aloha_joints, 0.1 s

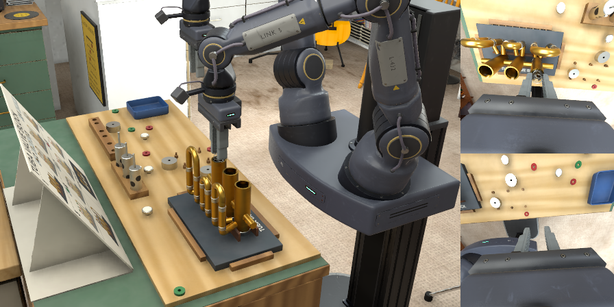R joints -8 -3 -1 110 -21 76 13, 338 -253 1084, 0 0 -100, 0 -100 0, 30. L joints -30 27 -2 98 -18 66 37, 422 59 1023, 0 0 -100, 0 -100 0, 21. Torso joints 513. Base. Camera 856 996 1583, -39 -79 -48, -90 44 1
[-0.522, 0.474, -0.033, 1.703, -0.318, 1.155, 0.647, 0.19, -0.143, -0.059, -0.015, 1.925, -0.358, 1.335, 0.222, 0.27, 0.513, 0.000, 0.000, 0.000]

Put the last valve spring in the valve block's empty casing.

[-0.521, 0.474, -0.034, 1.713, -0.319, 1.144, 0.649, 0.17, -0.143, -0.059, -0.015, 1.925, -0.358, 1.335, 0.222, 0.27, 0.513, 0.000, 0.000, 0.000]
